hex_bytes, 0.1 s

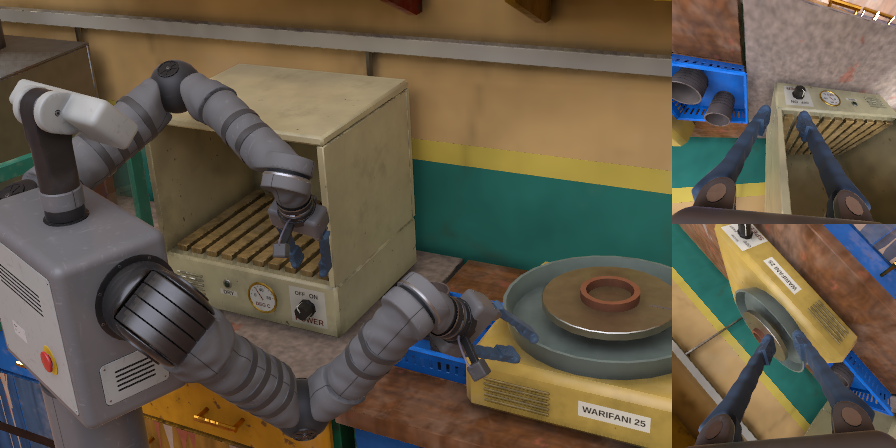R 222 901 1405, 67 59 45, -65 76 -3, 28. L -117 889 1713, 6 90 43, -88 -15 45, 42. Camera 1112, -3 43 90, 100 8 0

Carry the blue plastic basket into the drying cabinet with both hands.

6ED85680D7B279475BC578127818827E57CE7E4A89
